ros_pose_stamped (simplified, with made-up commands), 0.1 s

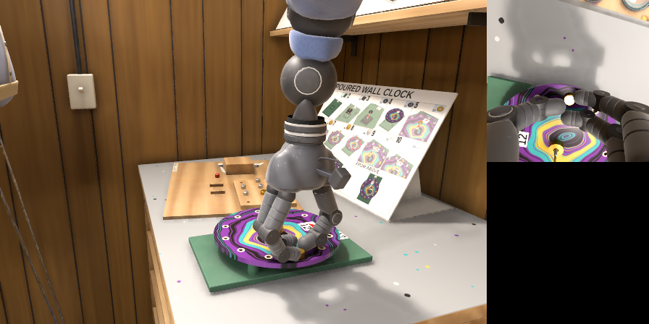R 623 -321 44, -3 0 -100, -98 -19 3, 1, tips 0 -15 158, 15 17 160, -15 1 156. Camera 385 -804 337, 29 92 -27, 95 -30 0
pose: {position: {x: 0.6230, y: -0.3213, z: 0.0438}, orientation: {x: 0.773, y: -0.635, z: -0.010, w: 0.008}}
gripper: {position: 0.0010}
thumb: {thumb_x: 0.0000, thumb_y: -0.0146, thumb_z: 0.1584}
index: {index_x: 0.0152, index_y: 0.0168, index_z: 0.1601}
middle: {middle_x: -0.0152, middle_y: 0.0010, middle_z: 0.1561}

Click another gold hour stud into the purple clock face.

pose: {position: {x: 0.6224, y: -0.3214, z: 0.0461}, orientation: {x: 0.773, y: -0.635, z: -0.012, w: 0.008}}
gripper: {position: 0.0044}
thumb: {thumb_x: 0.0000, thumb_y: -0.0171, thumb_z: 0.1584}
index: {index_x: 0.0152, index_y: 0.0188, index_z: 0.1601}
middle: {middle_x: -0.0152, middle_y: 0.0035, middle_z: 0.1561}
